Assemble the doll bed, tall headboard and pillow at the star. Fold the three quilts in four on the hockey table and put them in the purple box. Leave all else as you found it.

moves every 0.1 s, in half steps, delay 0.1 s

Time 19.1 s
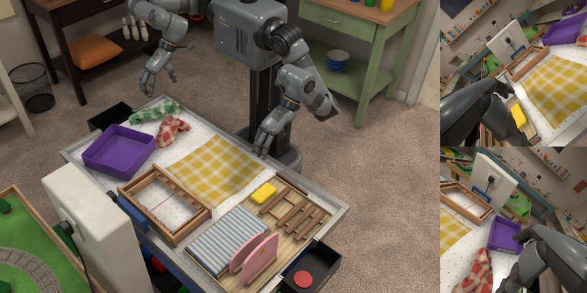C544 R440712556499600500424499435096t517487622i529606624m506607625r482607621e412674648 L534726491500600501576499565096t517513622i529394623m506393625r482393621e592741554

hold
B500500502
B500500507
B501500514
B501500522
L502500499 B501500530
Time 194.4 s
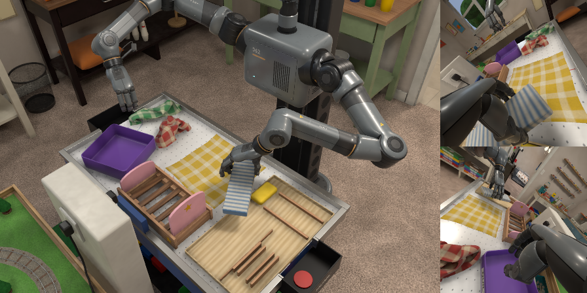C544 R414716537500600500541500409024t517526623i525567625m506567624r486567621e445660632 L511743479500600500598500483071t516497625i528409625m506409625r482389618e621720472

L457500534500466500500i502512500m497507500
L458500533501466502500t501481500i502512500m497507500
L458498533501464502500i502512500m497507499r500501500
L457498534500464500500i502512500m497507499
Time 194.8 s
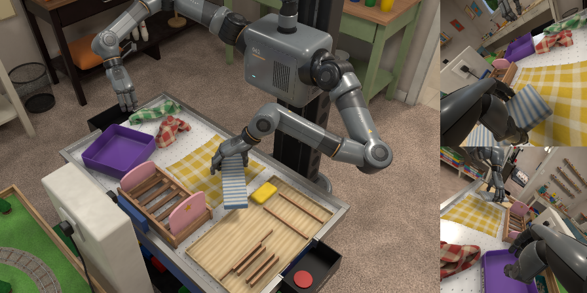C544 R414716537500600500541500409024t517526623i525567625m506567624r486567621e445660632 L501743486500600501599499512070t515497625i528410625m506409626r482388618e608726469

L457500534500466500500i503512500m497507499
L456500532498466501500i503512500m497507500r500499500
L454500528498466501500t501481499i503512500m497507500
L447498523501466502500i503512500m497507500
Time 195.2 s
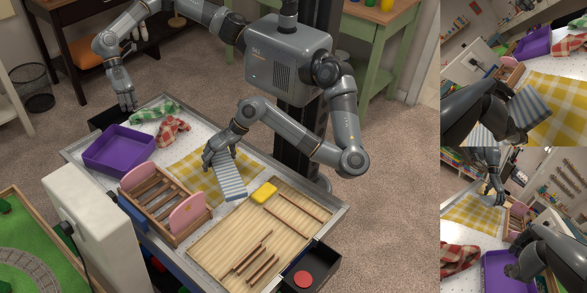C544 R414716537500600500541500409024t517526623i525567625m506567624r486567621e445660632 L491743493500600500593500537070t515496625i527410625m506410625r482388618e591730469

L439500514501466502500i503512500m497507499r500501500
L433500506500468500500i503512500m497507500
L426502496500470500500t502480499i503513499m497508499
L427502490500472500500i503513500m497508500r500499500
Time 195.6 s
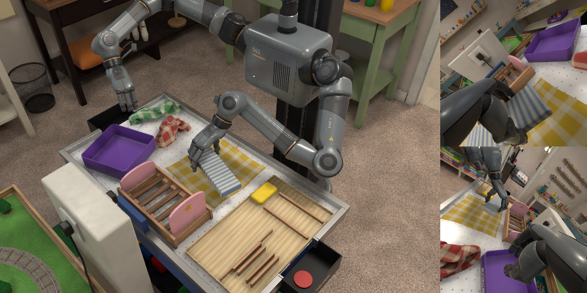C544 R414716537500600500541500409024t517526623i525567625m506567624r486567621e445660632 L479743495500600501583499556069t514496624i527411625m506410625r482389618e576732471

L438500489500476500500t503479499i502513500m497509499
L450500490498482501500i502513500m497508499e451484510
L462500493498486501500i502513500m497508499r500501500
L475500495501490502500i502513500m497508499
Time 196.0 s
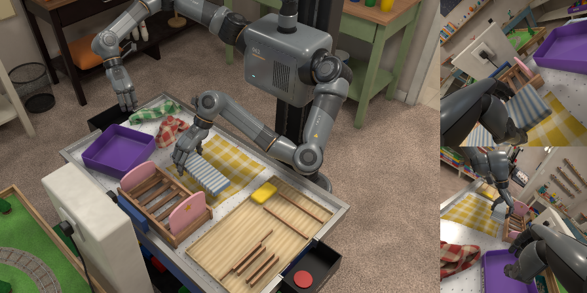C544 R414716537500600500541500409024t517526623i525567625m506567624r486567621e445660632 L466743492501600500572499569069t515496624i527411625m506410625r482388618e562729474

L487500498501496502500i502513500m497508500
Li502513500m497508500
Li502513500m497508500r500499500
Li502513500m497508499
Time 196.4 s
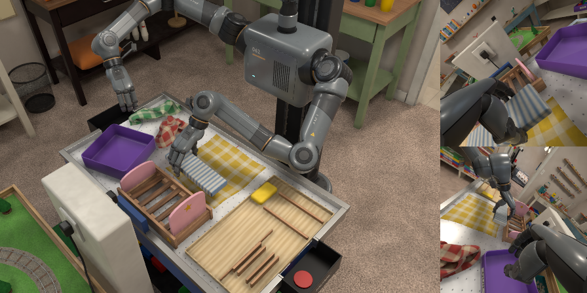C544 R414716537500600500541500409024t517526623i525567625m506567624r486567621e445660632 L463744492500600501570500571068t515495624i527411625m506410625r482389618e559729475

Li502513500m497508499
Li502513500m497508499
L499498498497500499500i502513500m497508499r500501500
L494498497496500497500i502513500m497508499
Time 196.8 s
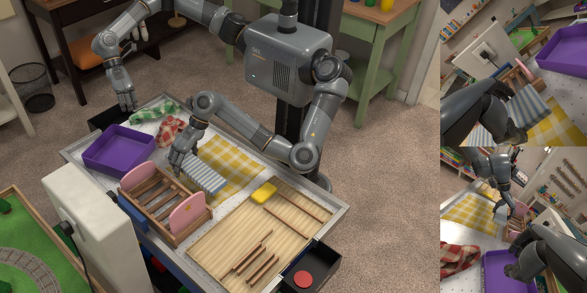C544 R414716537500600500541500409024t517526623i525567625m506567624r486567621e445660632 L463744492500600500570500571068t515495624i527411625m506410625r482388618e559729475

L486500494495498496500i502513500m497508499
L476500488494498492500i502513500m497508500r500499500
L470498482492498493500i502513500m497508500
L466498475i502513500m497508500
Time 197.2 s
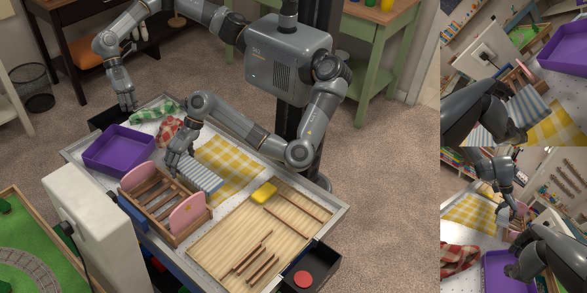C544 R414716537500600500541500409024t517526623i525567625m506567624r486567621e445660632 L459743489505600496569500572068t515495624i527411625m506410625r482388618e553725476

L465500468i502513500m497508499r500501500
L464500465500500500500i502513500m497508499
L464500465i503513500m497508499
L465500464i503513500m497508499
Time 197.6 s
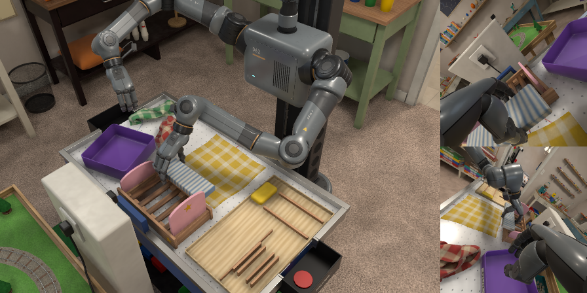C544 R414715537500600500541500409024t517526623i525567625m506567624r486567621e445660632 L452744483506600495569500572068t515495624i527411625m506411625r482389618e550723476

L465500464i503513500m497508499r500499500
L464500465i503513500m497508499
L464500465i503513500m497508500e480478501
L465500464i503513500m497508500e480476501
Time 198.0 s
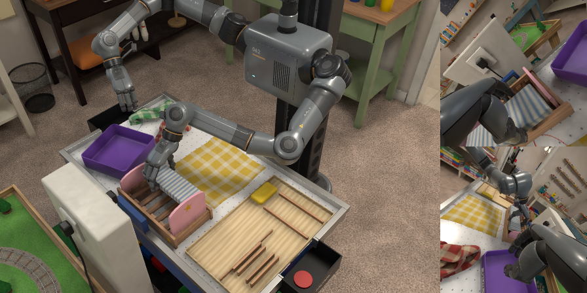C544 R414716537500600500541500409024t517526623i525567625m506567624r486567621e445660632 L444744475506600495569499572068t515495624i527411625m506411625r482388618e546719477

L469502467i503513500m497508500r500501500
L475510474i503513500m497508499
L483516484i503513500m497508499
L492518493i503513500m497508499r500499500
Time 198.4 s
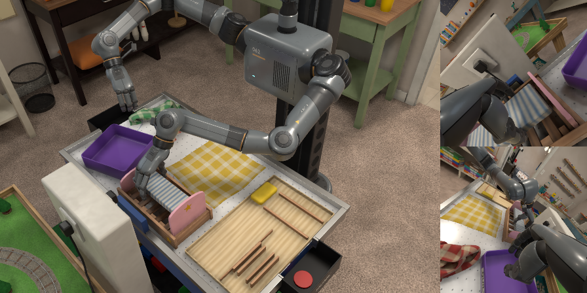C544 R414716537500600500541500409024t517526623i525567625m506567624r486567621e445660632 L438745468506600495569499572068t515495624i527411625m506411625r482389618e542715478

L499514498i503513500m497508499
Li503513500m497508499
Li503513500m497508499r500501500
Li503513500m497507499
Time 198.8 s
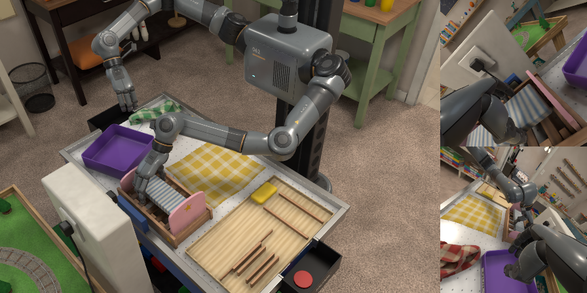C544 R414716537500600500541500409024t517526623i525567625m506567624r486567621e445660632 L438748468505600495569500572068t515495624i527411625m506411625r482388618e542716479

L500500500i503513500m497507499
Li503513500m497508500r500499500
Li503513500m497508500
L500500500i503513500m497508500
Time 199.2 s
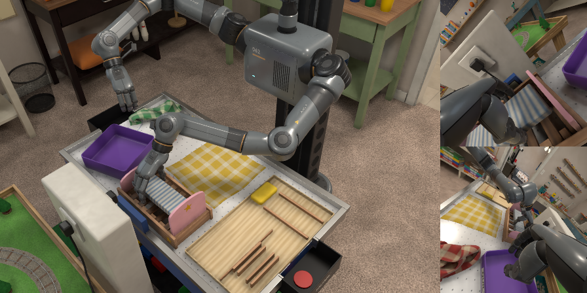C544 R414716537500600500541500409024t517526623i525567625m506567624r486567621e445660632 L438748468505600495569500572068t515495624i527411625m506411625r482389618e542716479

L500502500i503513500m497508499r500501500
L500506500i503513500m497508499
L500508500i503513500m497508499
L500510500i503513500m497508499
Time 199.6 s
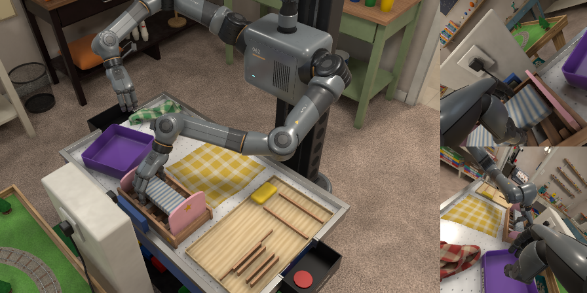C544 R414716537500600500541500409024t517526623i525567625m506567624r486567621e445660632 L437749468505600495569500572068t515495624i527411625m506411625r482389618e542716479

L498510501500502500500i503513500m497508499r500499500
L498512501i503513500m497508499
L500510500i503513500m497507500
L500506500i503513500m497507500
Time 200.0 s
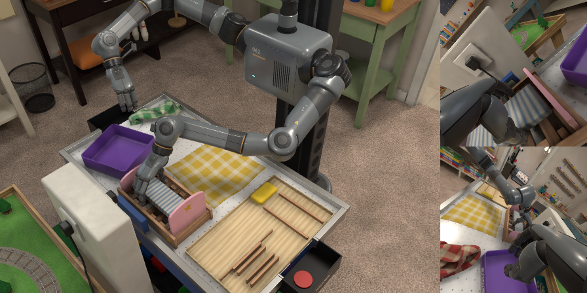C544 R414716537500600500541500409024t517526623i525567625m506567624r486567621e445660632 L437751468506600495570500572068t515495624i527411625m506411625r482388618e542717479

L500502500i503513500m497508500r500501500
Li503513500m497508499
L500500500i503513500m497508499
Li503513500m497508499r500499500
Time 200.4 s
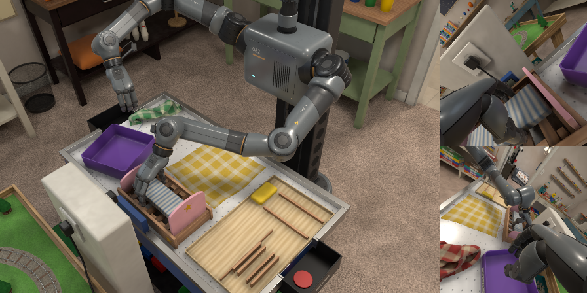C544 R414716537500600500541500409024t517526623i525567625m506567624r486567621e445660632 L437752468505600495570500572068t515495624i527411625m506411625r482389618e542717479

Lt502483500i502511500m499506500r500499500
Lt501493500i501505500m499503500
Lt500501500i500499500m500499500r500501500
Lt500501500i500499500m500499500r500500499
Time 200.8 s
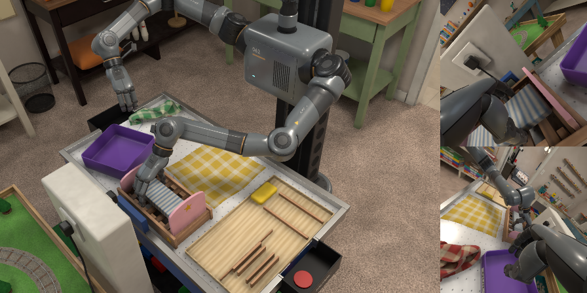C544 R414716537500600500541500409024t517526623i525567625m506567624r486567621e445660632 L437752468505600495570500572069t516496624i527411624m506410625r482388618e542717479

Lt500501500i500498500m500498500r500498498
Lt500501500i500498500m500498500r500497498
Lt500503500i500496500m500496500r499494497
Lt501508500i501489500m500490499r499488493
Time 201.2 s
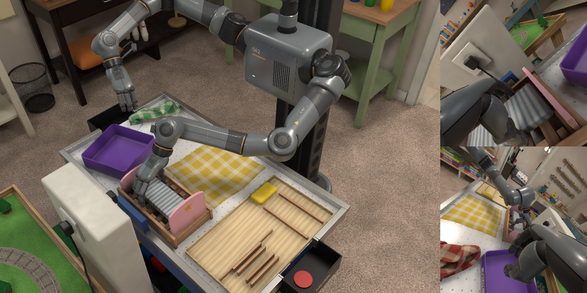C544 R414716537500600500541500409024t517526623i525567625m506567624r486567621e445660632 L437752468505600495570500572076t515500624i528407624m506407625r481387616e542717479

Lt502515497m500485499r499489493
Lt502519493i502485495m500483496r499488491
Lt501520491i502483491m500485494r499492493
Lt500517491i502483489m500485490
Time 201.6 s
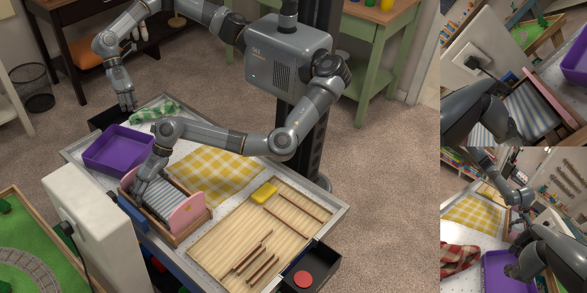C544 R414716537500600500541500409024t517526623i525567625m506567624r486567621e445660632 L437752468505600495570500572096t517516620i529393622m506390623r480373607e542717479

Lt500514491i502484489m500485489
Lt500508493i501489491m500488491
Li501494495m500493495
Lt500501498i500498498
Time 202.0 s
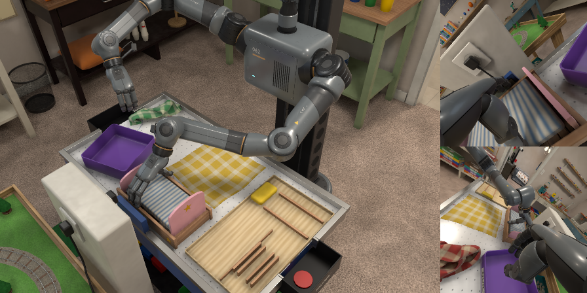C544 R414716537500600500541500409024t517526623i525567625m506567624r486567621e445660632 L437752468505600495570500572096t517533610i531375610m506374611r480369604e542717479

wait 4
R500498500 L500498500
R500488500e500490500 L500488500e501486497
R500474500e500474500 L500474500e501472497
R502460499e500462500 L500460500e500460500
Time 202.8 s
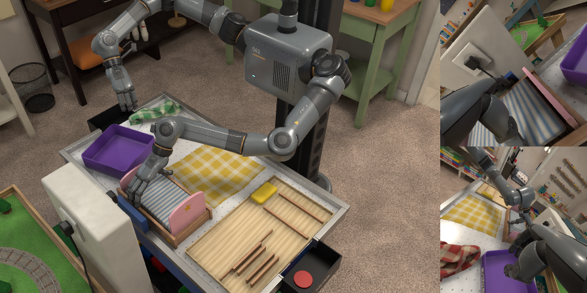C544 R414715537500600500541500409024t517526623i525567625m506567624r486567621e445659632 L437751468506600495570500572096t517533609i531374609m506372610r480369604e542716479

R503450501e500456500 L503450501e500456500
R501444502e501454502 L503444501e499452498
R500450500e500456500 L500450500e499454498
R500460500e500458500 L499458498e500458500
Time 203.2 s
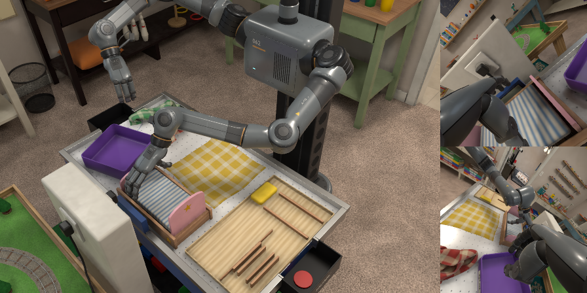C544 R414704537500600500541500409024t517526623i525567625m506567624r486567621e446650632 L437741468505600495570500572096t517533609i531374609m506372610r480369604e542707479

R500460500e500458500 L500460500r500501501e500458500
R500456500e500456500 L500458500r500502502e500458500
R500456500e500458500 L500456500r500503503e500458500
R500460500e500460500 L500460500e500460500
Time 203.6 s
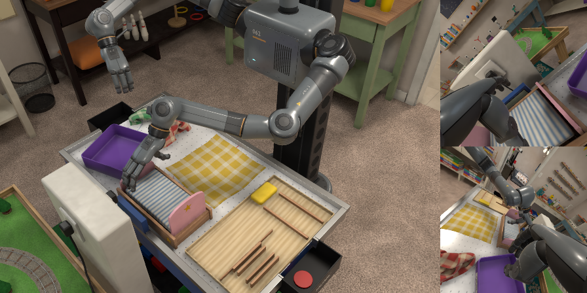C544 R414695537500600500541500409024t517526623i525567625m506567624r486567621e446641632 L437731468505600495570500572096t517533609i531374609m506372610r480370604e542698479

R500464500e500462500 L500464500e500462500
R500468500e500462500 L500468500e501464502
R502476499e500464500 L500476500e503468501
hold
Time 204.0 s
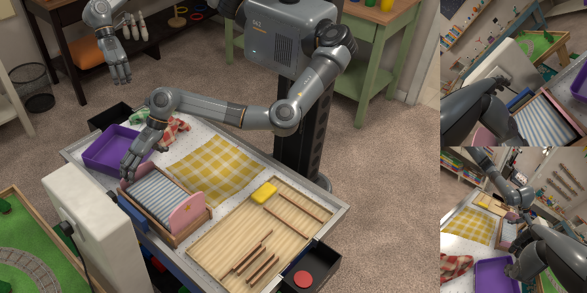C544 R414686537500600500541500409024t517526623i525567625m506567624r486567621e446631632 L437723468505600495570500572096t517533609i531374609m506372610r480372607e542688479

L502498499
hold
hold
hold
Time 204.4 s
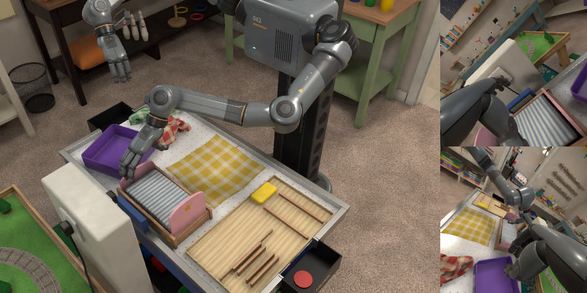C544 R414686537500600500541500409024t517526623i525567625m506567624r486567621e445630632 L437722468505600495570500572096t517533609i531374609m506372610r480373607e542687479

L513498504t500498503i500502502m500503503r500503503
L528498506t500494507i499507506m500509507r501509507
L543500509499500498500t500488508i499510508m500512509r501512509
L557500513t500487507i499511508m500512508r501512509
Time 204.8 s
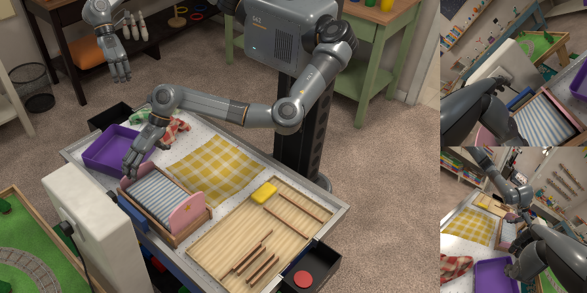C544 R414686537500600500541500409024t517526623i525567625m506567624r486567621e446630632 L440722469505600495570500572096t517531612i531376611m506375613r480376610e544689478

L572500517499500498500t500496502i500503502m500500499r500504503
L583498517t500496502i500502500m500500499r500502501
L589500519498502496500t500504498i500503502m500503502r500503501
L592500520t500498500i500503502m500503503e569518480
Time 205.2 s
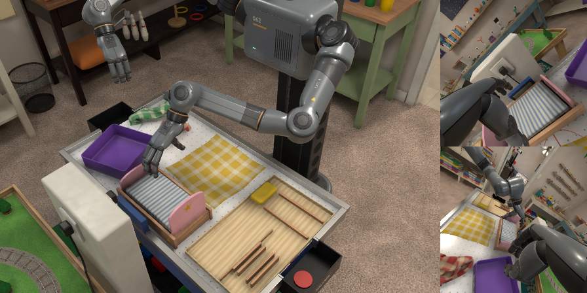C544 R414686537500600500541500409024t517526623i525567625m506567624r486567621e445630632 L457722473506600494570500572096t517520619i530385617m506383618r481385617e560696472

L590500521498500496500t500501498m500504503
L590500521498500496500t500498501i500503502
L592502520498500496500t500498501m500502501
L591504515t500495502m500502501
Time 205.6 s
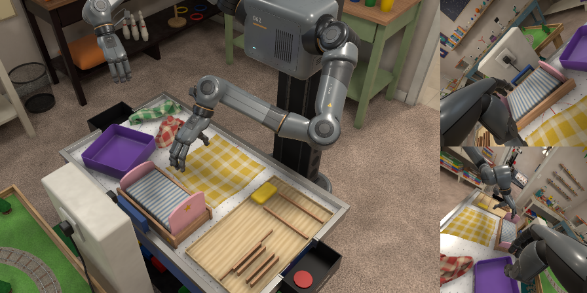C544 R414686537500600500541500409024t517526623i525567625m506567624r486567621e445630632 L474722477507599492570501571096t517520618i530387619m506387621r482388618e571699470

L591510509498500496500t500485504i500507502m500505501
L590518503t500499500i500500501m500500501e583500495
L587526493500500496500i500499500m500499500
L584534488500500496500i500497499
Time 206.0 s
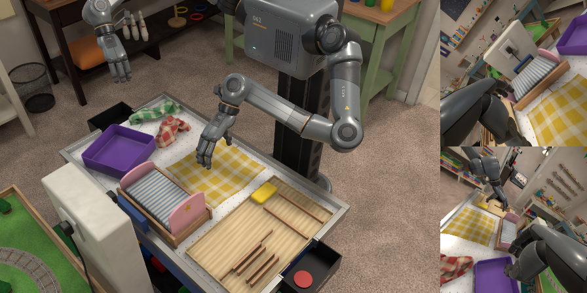C544 R414686537500600500541500409024t517526623i525567625m506567624r486567621e445630632 L495724479508599490570501571096t517513620i529390622m506390623r482388618e594700469

L580540481498500496500
L576542476
L576544476498500496500
L576546476498500496500
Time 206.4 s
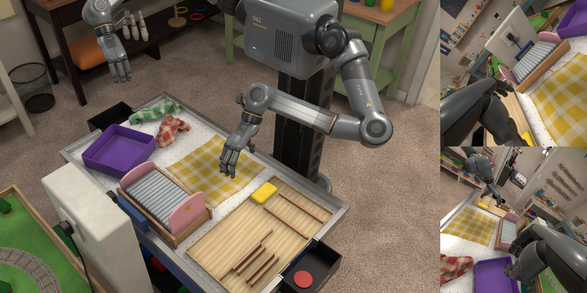C544 R414686537500600500541500409024t517526623i525567625m506567624r486567621e445630632 L510732475510599490570500571096t517517619i530389621m506388622r482388618e609698472

L573548476e583454517
L565552477499500498500e570456518
L544558484e542478516
L520558492
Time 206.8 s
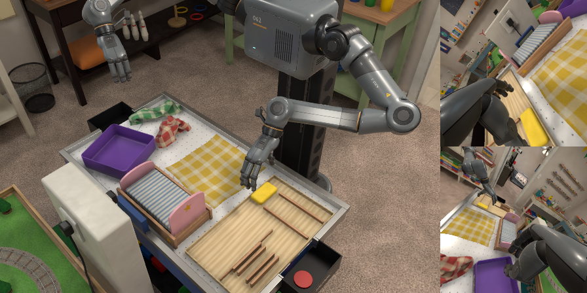C544 R414686537500600500541500409024t517526623i525567625m506567624r486567621e445630632 L526742470512599488571500571096t517517619i530389621m506388622r482388618e627690476

L507548496
L501534497
L500518500
hold
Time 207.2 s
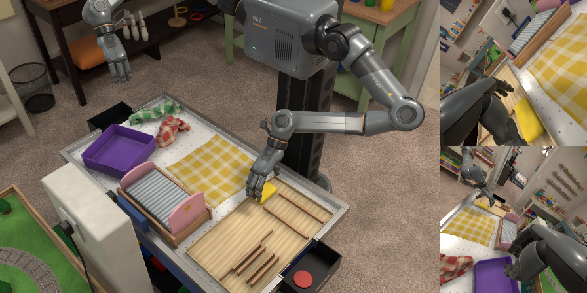C544 R414686537500600500541500409024t517526623i525567625m506567624r486567621e445630632 L529752469512599488570500571096t517517619i530389621m506388622r482388618e630691478

hold
hold
L500502500
L500506500
L500510500
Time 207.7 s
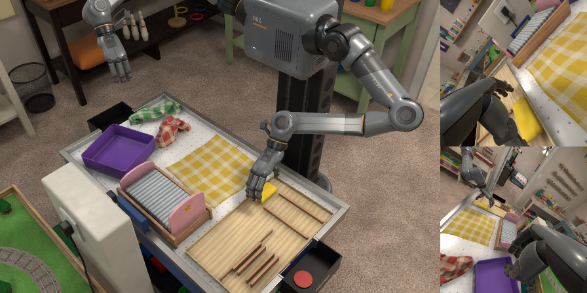C544 R414686537500600500541500409024t517526623i525567625m506567624r486567621e446630632 L529753469512599488570500571096t517517619i530389621m506388622r482388618e630692478

L499512498
L499512498
L500510500498500501500
L500510500
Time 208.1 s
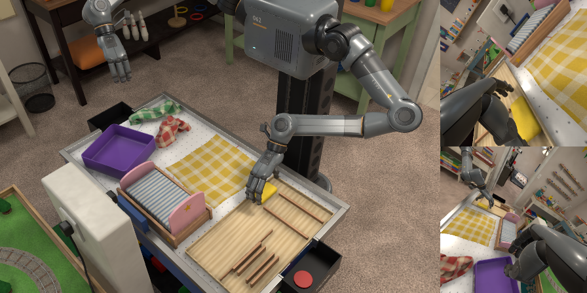C544 R414686537500600500541500409024t517526623i525567625m506567624r486567621e445630632 L529756469512599488570500571096t517517619i530389621m506388622r482388618e629693479

L500512500
L500512500
L500512500
L500512500
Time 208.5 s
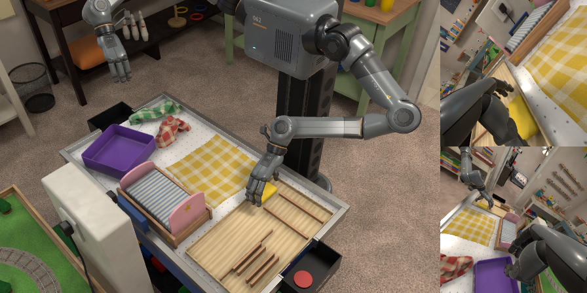C544 R414686537500600500541500409024t517526623i525567625m506567624r486567621e445630632 L529758469512599488570501571096t517517619i530389621m506388622r482388618e629694480

L500510500
L499508498
L499506498
hold
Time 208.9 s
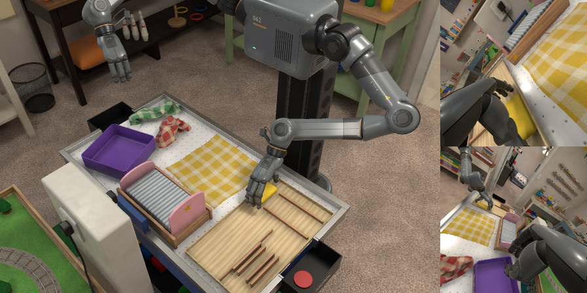C544 R414686537500600500541500409024t517526623i525567625m506567624r486567621e445630632 L529761469512599488570501571096t517517619i530389621m506388622r482388618e629695480

hold
hold
Lt500497502i499506503m500506502r500504503
Lt500492504i499511504m500511502r501510503
Lt500491504i499513503m500511502r501511502
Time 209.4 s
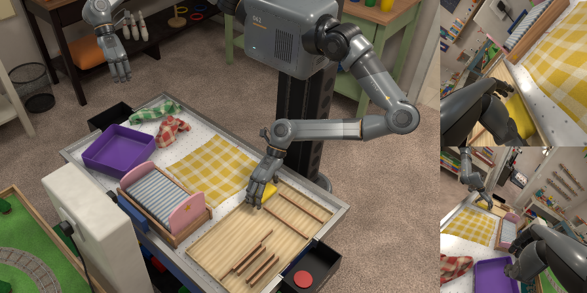C544 R414686537500600500541500409024t517526623i525567625m506567624r486567621e445630632 L529761469512599488570501571096t517515620i529394623m506394624r482392620e629695480

Lt500491503i499510501m500509501r501511501
Lt500492501i499509500m500511500r501512500
Lt500495501m500512500r501512500
Lt500503499i500503501m500499500r500504500
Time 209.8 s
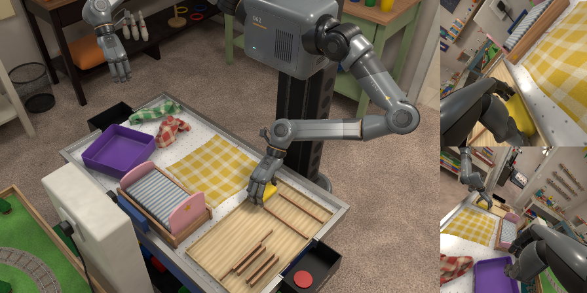C544 R414686537500600500541500409024t517526623i525567625m506567624r486567621e445630632 L529761469512599488570501571087t517508623i528404624m506404624r483406621e629695480

Lt500497501i500503501
Lt500491502i500504501m500498500r500498500
Lm500501500
Lt500486503i499511500m500508500r500503500
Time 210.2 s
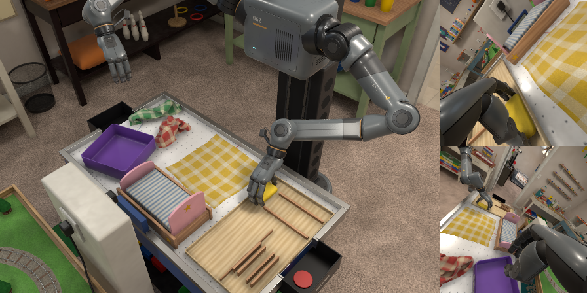C544 R414686537500600500541500409024t517526623i525567625m506567624r486567621e445630632 L529761469512599488570501571087t517508623i528405625m506403624r483408621e629695480

Lt501488503r501506500
hold
Lm500505500
Lm500504500
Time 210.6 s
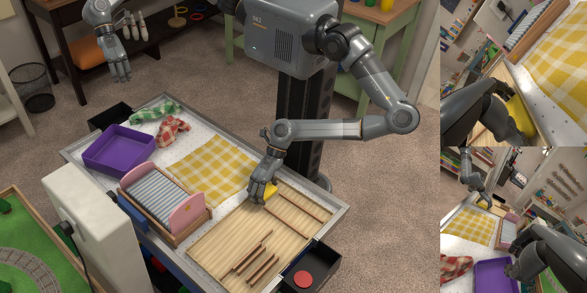C544 R414686537500600500541500409024t517526623i525567625m506567624r486567621e445630632 L529761469512599488570501571086t516509623i528407624m506406624r484414621e629695480

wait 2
L502490499503498501500
L505478497505498504500
L506462495509500509500e521458489
L505452493513500511500
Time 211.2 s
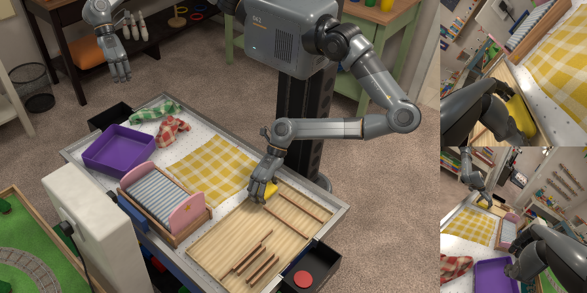C544 R414686537500600500541500409024t517526623i525567625m506567624r486567621e445630632 L529759468510599489570500572086t516509623i528407624m506406624r484414621e630694480

L493440495513500511500
L479436499513500511500
L457446509508500507500
L440458515504500503500
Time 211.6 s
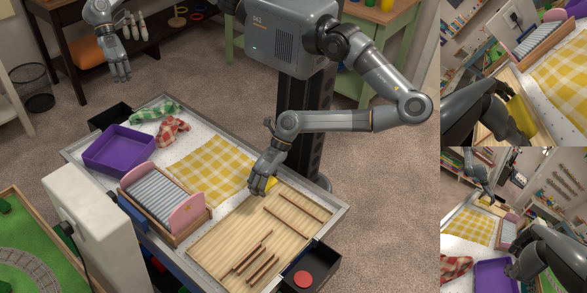C544 R415686537500600500541500409024t517526623i525567625m506567624r486567621e445630632 L527747468502600499570500572086t516509623i528407624m506406624r484414621e633684477

L432468517
L431470518t502487503e425540478
L430472521
L431470518
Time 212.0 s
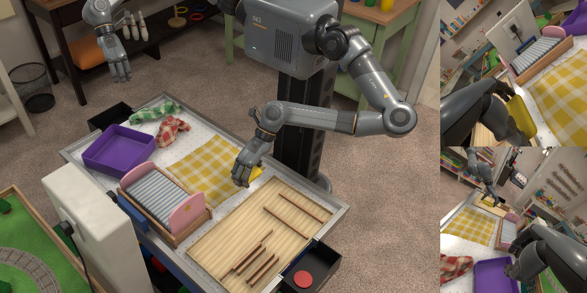C544 R414686537500600500541500409024t517526623i525567625m506567624r486567621e446630632 L511738472501600500570499572086t517509623i528407624m506406624r484414621e616694472

L428472513
L428476504
L427480490
L430484478
